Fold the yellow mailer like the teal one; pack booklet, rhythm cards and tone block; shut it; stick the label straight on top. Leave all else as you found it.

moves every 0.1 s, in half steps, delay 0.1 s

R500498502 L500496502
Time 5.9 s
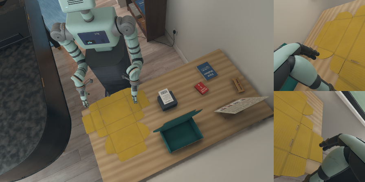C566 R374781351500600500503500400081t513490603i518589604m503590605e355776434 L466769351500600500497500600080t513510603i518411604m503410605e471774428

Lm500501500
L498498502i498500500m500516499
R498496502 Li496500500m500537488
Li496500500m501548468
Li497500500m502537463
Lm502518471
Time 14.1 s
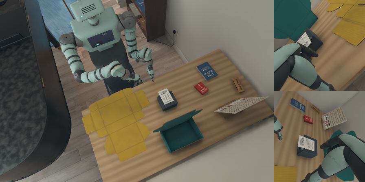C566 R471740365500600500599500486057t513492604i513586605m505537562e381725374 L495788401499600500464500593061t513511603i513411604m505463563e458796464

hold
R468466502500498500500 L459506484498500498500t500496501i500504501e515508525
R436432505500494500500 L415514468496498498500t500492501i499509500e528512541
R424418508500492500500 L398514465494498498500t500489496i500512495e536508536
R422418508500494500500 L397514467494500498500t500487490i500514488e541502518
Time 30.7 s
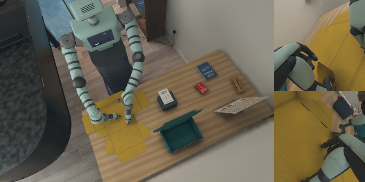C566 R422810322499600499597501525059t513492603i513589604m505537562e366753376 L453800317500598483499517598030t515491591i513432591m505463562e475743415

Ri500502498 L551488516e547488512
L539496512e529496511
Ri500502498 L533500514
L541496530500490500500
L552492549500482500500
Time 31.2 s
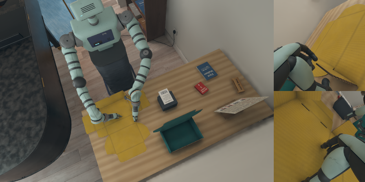C566 R422810322499600499597501525059t513491603i513589604m505537562e366753376 L466797321500598483498517598030t513490591i513432591m505463562e489740419

Rt502506501 L553498563500488498500
Ri501502498 L547506568502498496500
Ri501502499 L543514572504502496500
L541518574504502496500e556498551
L539526572502502496500e550500550
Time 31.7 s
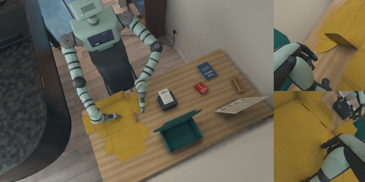C566 R422810322499600499597501525059t513491603i513589604m505537562e366753376 L479799339504598483492517598030t513490591i513432591m505463562e508740431

Ri501501499 L537532570502502496500e542508552
Ri501501499 L535540566
Ri501501499 L533542560502500500500
Ri500502499 L518528535
Rt501506502 L506508510
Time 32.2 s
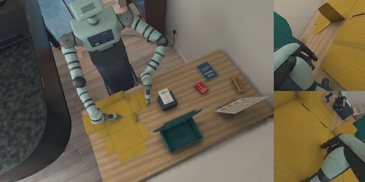C566 R422810322499600499597501525059t513491603i513588604m505537562e366753376 L489808357506599484493516598030t513490591i513432591m505463562e519743446

Ri501502499
Ri501502499
Rt501507501
Rt501506501i501502498
L498498498
L496498498
hold
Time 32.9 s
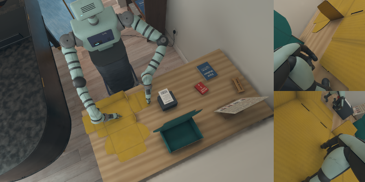C566 R422810322499600499597501525059t513491603i513588604m505537562e366753376 L489809357506599484493516598030t513490591i513432591m505463562e520743447

Ri501502499
Ri501502499
Rt501506501i501502498
Ri501503498 L500508498
Ri501503498 L498522498
Ri501502498 L496522496
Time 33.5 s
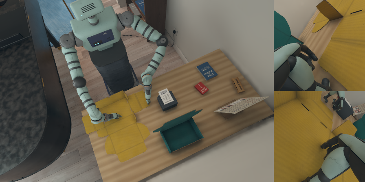C566 R422810322499600499597501525059t513491603i513588604m505537562e366753376 L489810357506599484494516599030t513490591i513432591m505463562e519744447

Ri501502498 L492512496
Ri501502498 L488504495
Ri501502498 L486504493t502500500
L488502493
L490498496t503500500
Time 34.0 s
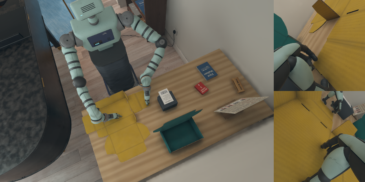C566 R422810322499600499597501525059t512491603i513588604m505537562e366753376 L486812356506599485494516599029t510490591i513432591m505463562e517746445

L492494496t505500500
Ri501502498 L492488496
Ri501502498 L490482498t507499499
Ri501503498 L488478497
Ri501503498 L486474495t508498499
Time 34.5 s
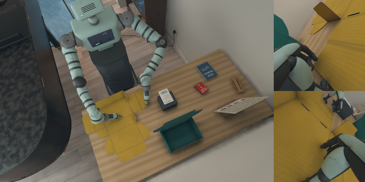C566 R422810322499600499597501525059t513491603i513588604m505537562e366753376 L486810355506599485494516599030t509490591i513432591m505463562e517746445

Ri501503498 L482466491t509498499
Ri501503498 L475460489t510498499
Ri501503498 L465458486t511498498e493478478
Ri501503498 L459460482t510499499
L453466480
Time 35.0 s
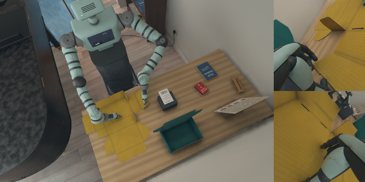C566 R422810322499600499597501525059t512491603i512588604m505537562e366753376 L482800354506599484494516599028t511488590i513432591m505463562e518741443

Ri502504498 L470484491t510500499
Ri502504498 L507512514t508501499
Rt502506501 L528524537t505502499
Ri501503498 L527524553500500500500t501502499
Ri501503498 L509518563t500502500
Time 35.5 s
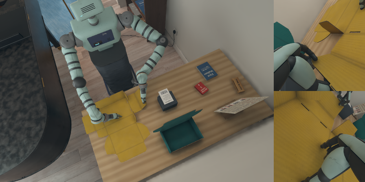C566 R422810322499600499597501525059t513492603i514589604m505537562e366754376 L481800357506599484494516599028t520488590i513431591m505463562e518740444

Ri500503498 L479510569t498502500i500502500
Ri500503498 L463508566492496500500t497502500
Ri499503498 L465512554480494497500e502542538
Ri499502498 L474520539474492497500t496501500e494552534
Ri499502498 L477532521474492497500t496500500e485560525
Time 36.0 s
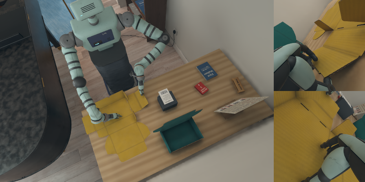C566 R422810322499600499597501525058t513492603i514589604m505537562e366753376 L476804374508596474491526596029t517490591i513432591m505463562e523747456

Ri499502498 L486532499482496499500e483548511
L501516478
L507494474t499500500
L501474484i500499500
L488454491
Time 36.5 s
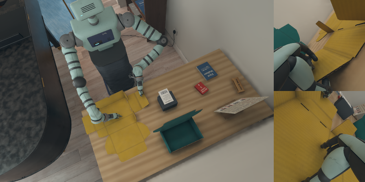C566 R422810322499600499597501525058t513492603i513589604m505537562e366753376 L474808371509593465489536593029t513490591i513432591m505463562e520755458

Rt501506501 L478438491
Ri499502498 L467428482500506498500t500503501i499498501e500466468
Ri499502498 L457422472500512500500e494458456
L448424463502514500500t501506504i500495505e486462449
L440432457502516500500t502505504i500496504e477466443
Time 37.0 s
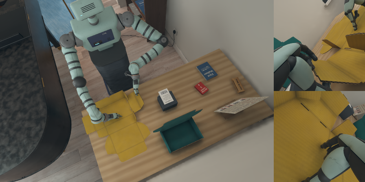C566 R422810322499600499597501525058t513492603i513588604m505537562e366753376 L466790366508593464494536593033t513492592i513430592m505463562e520748451

L434442453502516500500t501506506i500495505e469472440
L430454453502514502500t500505505i500496504e461478440
Ri499502498 L424466454500514502500t499506506i500495506e457484442
L422478454500514500500t500503506i500497505
Ri499502498 L459486472500508500500i500497505
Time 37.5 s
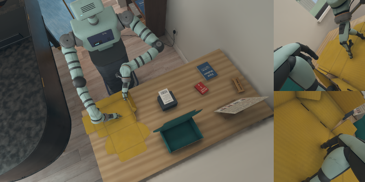C566 R422810322499600499597501525058t513492603i513588604m505537562e366753376 L447777354502594465508535593048t511503600i512422601m505463562e511741435

L526492503498498500500t500499504i500496504
L571500523498490500500t501497503i500496503
L583512528498488502500t502497502i500497501
R498504504t501503500i499504497 L577518526500488500500t504497502i500498500e542498550
R498488504i500504497 L563514521500492500500t504500500i501497499e534492542
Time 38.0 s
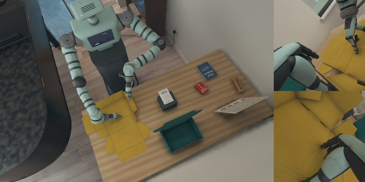C566 R422810322499600499597501525058t512492603i513589604m505537562e366753376 L458778356504593464503536593051t512503605i512415605m505463562e514740438

R498462504i500505497 L543486516500496500500t503502499
R498428504t500498501i500503499 L521444511t500505499
R498430506t500496501i501500500 L506436508t498505499
R496464506 L500464506t498504499
R498490504t500497500
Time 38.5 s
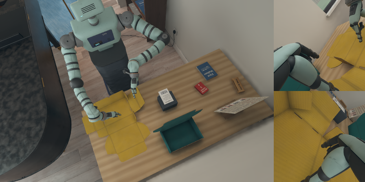C566 R422798322500600499597500525060t513491604i513590603m505537562e360754375 L466769359505593464501536593055t514507604i513415605m505463562e521734445

Ri500499500
hold
hold
hold
R496498504 L498496506
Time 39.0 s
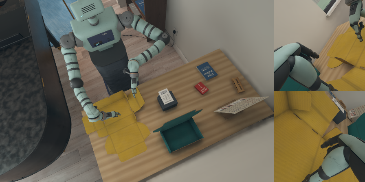C566 R422798322500600500597500525061t513489603i513589604m505537562e360753375 L466769359505593464501536593056t513508604i513415605m505463562e521733445

hold
hold
hold
R498496504
hold
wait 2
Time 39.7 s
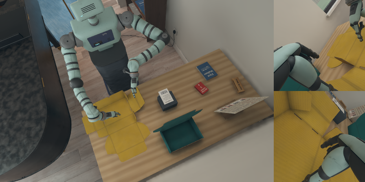C566 R422798322500600500597500525061t513489603i513589603m505537562e360754375 L466769359505593464501536593056t513508604i513415605m505463562e521733445

L500498502
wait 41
Lt500501500m500500505
Li502496499m499497519
Lt500502500i504496499m498478537
Li504496499m498458537
Lm499450524
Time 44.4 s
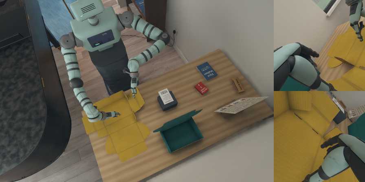C566 R422798322500600500597500525061t513489603i513589603m505537562e360754375 L466769359505593464501536593063t513510603i516413605m504455590e521733446

Lm500469508
Lm500483501
Lm500493500
Lm500495500
hold
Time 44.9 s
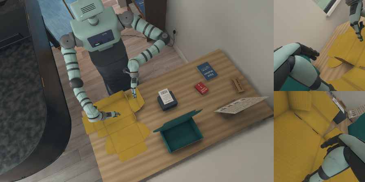C566 R422798322500600500597500525061t513489603i513589603m505537562e360754375 L466769359505593464501536593080t513510603i517412604m503411606e521733446

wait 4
R465470512t500503501i500497501 L490502494506514498500t500498501i500502501m500503500
R433446525t500508501i500489498 L483510485510528496500
R425444528500500498500t500511498i500482489 L479512483512534495500
R431454529500504498500t500512492i500485487 L481510483514536495500
R441470527500516496500t499511488i500491490 L483512483514536495500
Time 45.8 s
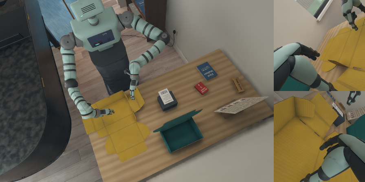C566 R411790326500600499597500524048t513496604i513577602m505537562e346757375 L463772357502595470518529594080t513509604i517413605m503413606e520730443

R453484524498528492500t500510488i500497496 L483512483512534495500
R459494522498532490500t499505499i500496498 L483512485512534497500
R463500522499532488500t500499499i500500499 L483512485512536497500
R465502522497534488500t500502499i500498499 L481510483512536495500
R465500522496534490500t500502496i500502501 L481510481512534495500
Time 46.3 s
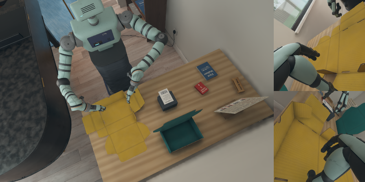C566 R398786332507600496600493500030t513509595i513567591m505537562e326765384 L458776352498599483550516585080t513508604i517413605m503413606e516724436

R465500522498532490500e460532546 L481512483512536495500
R467502522498532490500 L481512485512536495500
R467502522496534490500 L477516483514534497500
R467502522496534490500 L469520479512532497500
R467502522496534490500 L455528472506522496500
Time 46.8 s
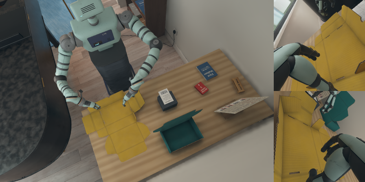C566 R389787337515598489593482469029t513511591i513568592m505537562e313773397 L453781347499600496576503565080t513508604i517413605m503413606e505728426

R467502522496534490500 L444538465502510498500
R467502524497532488500 L436550463
R467502524497532488500e491532562 L436560465
R467502522496534490500e499532560 L447572471
R469502523496532492500e503530558 L463580480
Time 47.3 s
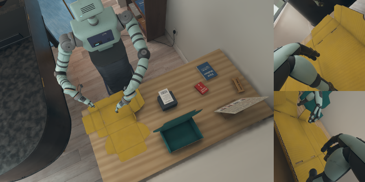C566 R380788343521596480576471442029t513511591i513568592m505537562e307781414 L437793337500600501582500557080t513508604i517413605m503413606e483737415

R477500519496526494500 L480566491
R483498513498520494500 L494546500
R492498508 L502534504
L502524504
L504522506
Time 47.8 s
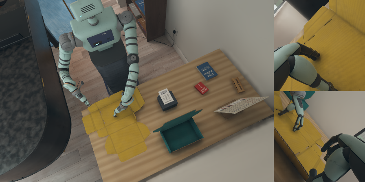C566 R373789347522594474560466428029t513511591i513568592m505537562e307786426 L432809333499600500582501557080t513508604i517414605m504414605e464745414

Lt500499500
hold
hold
L504518506t500498501i501500500m500499502
hold
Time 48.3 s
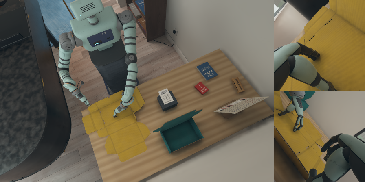C566 R373789347522594474560466428029t513511591i513568592m505537562e307786425 L431809333498600498582503557080t513509603i517414605m504414604e462745414

R502498496 Lt500497501m499499503
R504498494 Lm499498503
hold
Lt499496501
hold
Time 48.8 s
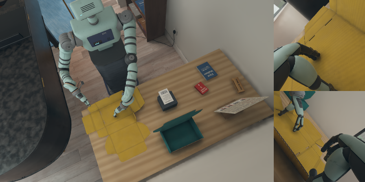C566 R374789346522594474560466428029t513511591i513568592m505537562e308786425 L432809333498600498582503557080t513509604i518414605m504414605e462745414

Lt499496501m498498502
R502506496 Lt499495501
R502542496
R502574490 Lm498497502
R508560458
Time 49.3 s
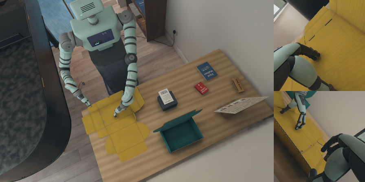C566 R374795346522594474560466428029t513511591i513568592m505537562e309787427 L432809333498600498582503557080t513509603i518414605m504414605e462745414

R518528423 Lt499494502
R526510411e543496430
R536502416 Lm498497502
R551498432
R562496451
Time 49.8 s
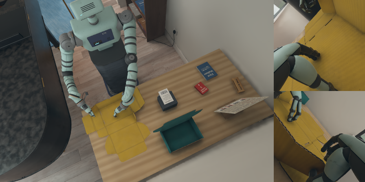C566 R381802327522594474560466428030t513510591i513568592m505537562e318788415 L432809333498600497582503557080t513508604i518414605m504414606e462745414

R569498473 Lm497496501
R572500495
R569500517
R562498535t500500499 Lt498494501m496496501
R546500548
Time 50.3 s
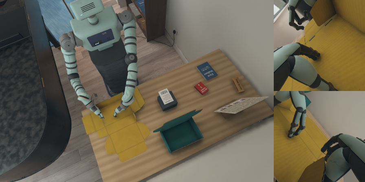C566 R400801326522594474560466428030t512510591i513568592m505537562e332789408 L432809333498600497582503557080t513508604i518414605m504414606e462745414

R529500553
R514500549
R504502532
R496502490 Lm496496501
R490500449t501499500
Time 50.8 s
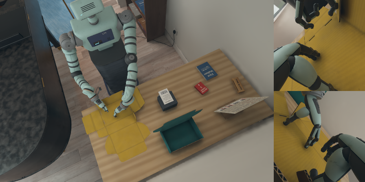C566 R405801338522594473560466428029t512511590i513568592m505537562e336793416 L432809334498600498582503557080t512508604i518414605m504413605e461745414

R475500433
R461500436
R456500454e481486481 Lm496496500
R457502472
R465502484
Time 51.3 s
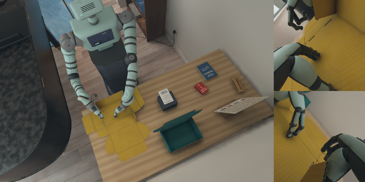C566 R397801324522594474560466428030t513510591i513568592m505537562e332788407 L432809333498600498582503557080t512508604i518414605m503413605e462745414

R473498487
R483480471502500502500
R492464452506498504500
R501478428510496508500 Lt500493501
R506502410512496511500
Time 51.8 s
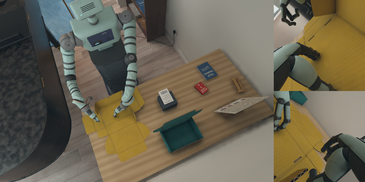C566 R392796315520595476562469428030t513510591i513568592m505537562e329784401 L432809334498600498582502557080t512508604i518414605m503413605e461745413

R505524404510502508500 Lt500494501m497496502
R499538404510508508500 Lt500495500
R490550407508510508500
R486556415506512506500 Li499500500
R490550449504508504500 Lt499495501
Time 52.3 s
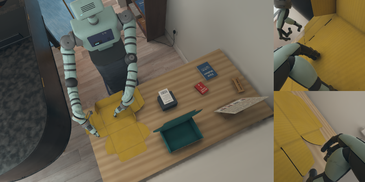C566 R390806290512598485561481423030t513510591i513568592m505537562e342768382 L432809333498600498582503557080t513508603i518414605m504413605e461745414

R499538484 Lt499495501
R504522498
R510510502
R512500505 L502514506
R514496505 L504510506
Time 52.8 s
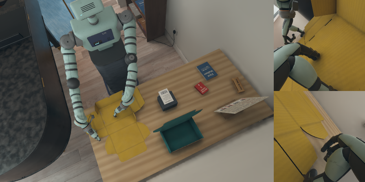C566 R391812287511598486559482421029t513511591i513568592m505537562e350762378 L432809333498600498582503557080t513508603i517414605m504413606e462745414

R524496509 L518510511m496496500
R535498516t502500500 L531510520
R541496520t505500500 L541510526m497498500
R541496522 L543510526m499500500
R529500515t507500500 L527516517t501499501
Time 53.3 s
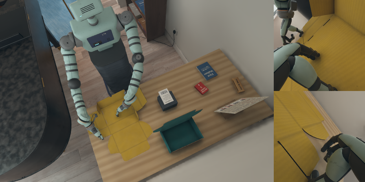C566 R398811289510598486559483421029t509511590i513568592m505537562e350765380 L437809336499600499582501557080t512504604i517414605m500409605e474746416

R514504509t507499500 L512520511m500503501
Rt508499500 Lm500503501
R506504504t508499500 L504520506t501498500m501504501
R510500504t509498500 Lt502499500m501505502
R512496505 Lm502505502
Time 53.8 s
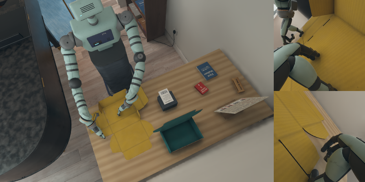C566 R400812291510598486559483421028t510512590i513568592m505537562e351766381 L439809337500600499582501557080t512505604i517414605m500410604e477747417

R512492505500502500500t510498500 Lm502505502
R512486507 Lt502498500i501500500m503506502
R512482507t511499500 L506520508m503506502
R514478507t511499500 Lm503506502
R518466509t512499500 Lt501497500
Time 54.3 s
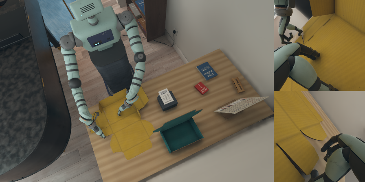C566 R400809291510598486559483421029t510511591i513568592m505537562e351766381 L440809337499600498582502557080t513507604i518414605m502411604e478747417

R527454511 Lt501496501m503507503
R547448520 Lt501496501i499500500
R565450529t512499499 Lt500496501m503507503
R576476534 Lm503506502
R580508534t511498499
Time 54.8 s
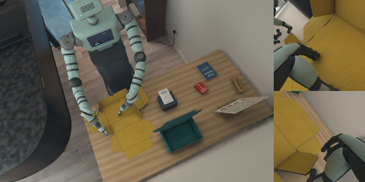C566 R412794297510598486559482421028t516512590i513568592m505537562e354765381 L440809337499600498582502558080t514507603i517414605m502412605e478747417

R578538534 Lm504507502
R569556529t504497500
R555546521t501498500 Lt500497500
R537542518t499498500
R523536513t497499500 Lt497496501
